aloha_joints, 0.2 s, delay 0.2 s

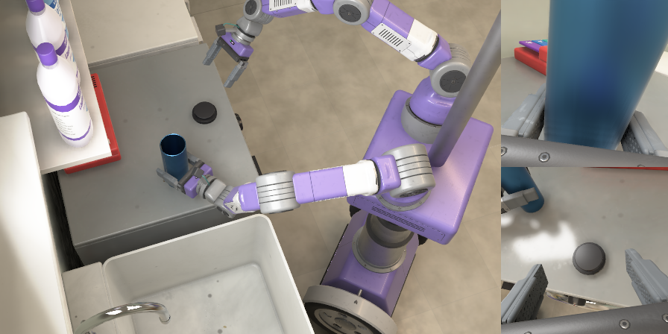R joints -17 61 -26 69 57 46 81, 644 -1 1017, 29 60 -75, 90 -43 0, 94. L joints 37 69 10 88 132 57 -9, 650 288 918, 97 -20 -11, -20 -98 0, 76. Torso joints 307. Camera 58 1038 2525, 21 -45 -87, -90 -44 2
[0.647, 1.210, 0.174, 1.529, 2.304, 1.002, -0.163, 0.81, -0.304, 1.067, -0.446, 1.209, 1.001, 0.798, 1.416, 1.00, 0.307]

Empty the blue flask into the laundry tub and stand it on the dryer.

[0.649, 1.212, 0.173, 1.529, 2.302, 1.004, -0.164, 0.98, -0.304, 1.066, -0.446, 1.210, 1.001, 0.798, 1.416, 1.00, 0.307]
